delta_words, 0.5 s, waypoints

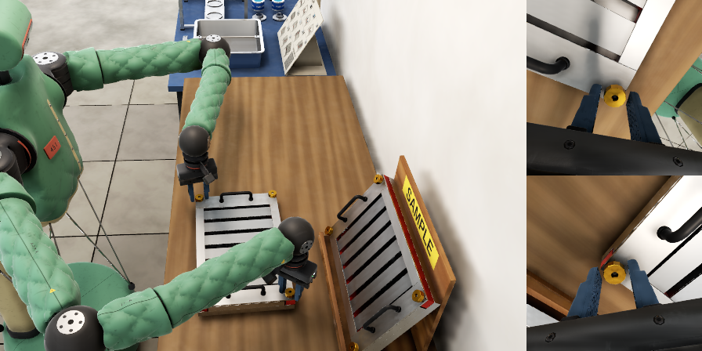R 89 1098 812, 0 100 0, -86 0 51, 33. L -174 1096 1159, 0 100 0, -96 0 -29, 33. Base. Camera 1154, 1 66 75, 100 -2 0

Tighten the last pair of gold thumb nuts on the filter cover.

R down 1 ccw 64 L near 1 ccw 64 B500500500
